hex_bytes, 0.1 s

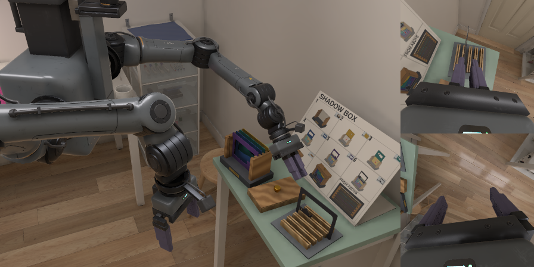R -40 654 557, 7 100 1, -52 5 -85, 94. L 323 832 924, 42 63 -65, -84 0 -55, 16. Base. Camera 999, 0 59 81, 100 -1 0

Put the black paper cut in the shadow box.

8008008008008008000008807F48E6800800800D5A800800800
